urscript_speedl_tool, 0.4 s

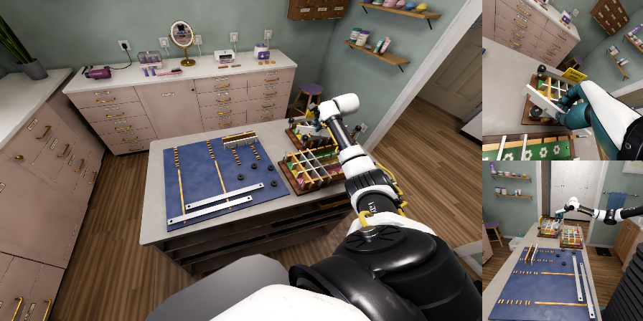R 358 515 661, 1 100 6, 13 -6 99, 1, tips 15 39 124, 23 56 125, 6 54 125, -10 43 56, -22 42 51. Base. Head -26 48. Camera 674, 0 75 66, 100 0 0

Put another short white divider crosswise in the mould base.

speedl(in_tool([-0.032, -0.071, -0.005, 0.01, -0.01, 0.63]), a=5)
rq_move(255)
set_thumb([0.000, 0.000, 0.000])
set_index([0.000, 0.000, 0.000])
set_middle([0.000, 0.000, 0.000])
set_ring([0.000, 0.000, 0.000])
set_little([0.000, 0.000, 0.000])
set_base([0.000, 0.000, 0.000])
set_head([0.00, 0.00])
